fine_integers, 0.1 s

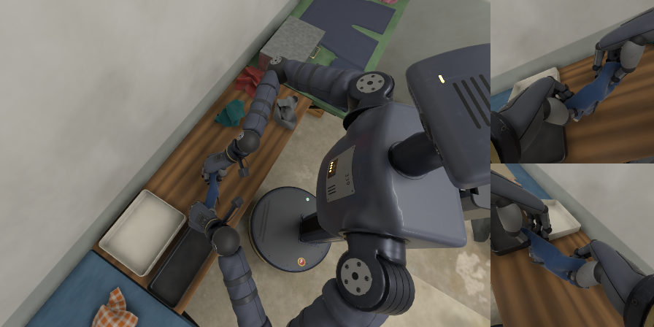R 461 5 95, -2 29 -96, 97 24 5, 1, tips 14 41 123, 24 59 125, 6 56 124, -10 43 56, -22 42 51. L 460 110 96, -2 -30 -95, -97 24 -5, 6, tips 16 -40 122, 21 -60 124, 4 -62 125, -12 -58 121, -28 -60 109. Base. Camera 350 233 876, 2 -38 -92, -98 -20 7
46071,528,9503,-17954,-23111,-3272,96,1409,4138,12283,2382,5901,12549,625,5566,12373,-1023,4333,5638,-2154,4154,5116,45958,11007,9578,17861,-23102,3309,614,1578,-3967,12237,2077,-6000,12422,408,-6161,12502,-1209,-5784,12141,-2785,-5953,10928,0,0,0

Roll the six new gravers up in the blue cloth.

46109,528,9500,-17952,-23108,-3267,0,1609,5157,11935,2238,5226,12277,599,5200,12207,-1042,4338,5643,-2136,4099,5154,45998,11009,9578,17858,-23100,3306,532,1570,-4086,12199,2054,-5919,12398,410,-6154,12505,-1210,-5777,12142,-2779,-5949,10930,384,4,205
